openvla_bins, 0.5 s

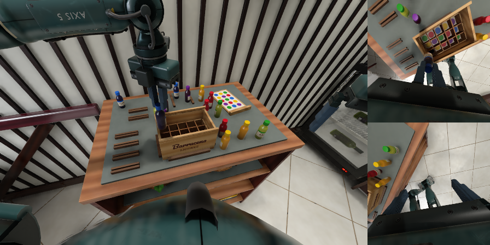R 361 29 304, 0 71 71, 86 35 -36, 110. L -68 -53 390, 0 70 71, 89 32 -32, 18. Base. Head 5 45. Camera 467, 0 -71 -71

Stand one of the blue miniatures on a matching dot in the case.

128 128 128 128 128 128 255 138 137 123 127 134 134 0 128 128 128 128 128
